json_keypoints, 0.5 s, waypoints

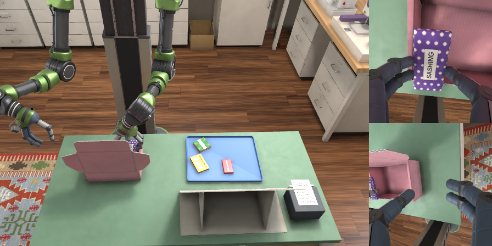R 543 -255 1057, 24 37 -90, 0 -93 -38, 48, tips 0 -33 145, 12 32 146, -12 32 146. L 513 77 959, 1 1 -100, 2 -100 -1, 45, tips 0 30 145, 12 -32 146, -12 -32 146. Base. Camera 1308 270 1971, -68 4 -74, 4 100 1
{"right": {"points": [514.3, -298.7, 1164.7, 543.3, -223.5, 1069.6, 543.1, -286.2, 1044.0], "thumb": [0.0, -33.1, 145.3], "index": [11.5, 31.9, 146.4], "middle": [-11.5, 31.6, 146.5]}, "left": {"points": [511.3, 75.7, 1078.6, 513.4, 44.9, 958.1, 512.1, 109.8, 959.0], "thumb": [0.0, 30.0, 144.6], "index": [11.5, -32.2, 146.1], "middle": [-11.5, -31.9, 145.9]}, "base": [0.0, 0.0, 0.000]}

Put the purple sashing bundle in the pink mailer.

{"right": {"points": [513.8, -298.8, 1164.8, 543.0, -223.4, 1069.8, 542.8, -286.6, 1044.0], "thumb": [0.0, -33.2, 145.3], "index": [11.5, 31.4, 146.4], "middle": [-11.5, 31.9, 146.5]}, "left": {"points": [517.7, 1.1, 1020.2, 519.4, -22.5, 899.9, 519.3, 27.6, 900.5], "thumb": [0.0, 18.3, 141.7], "index": [11.5, -22.2, 144.5], "middle": [-11.5, -20.9, 143.9]}}
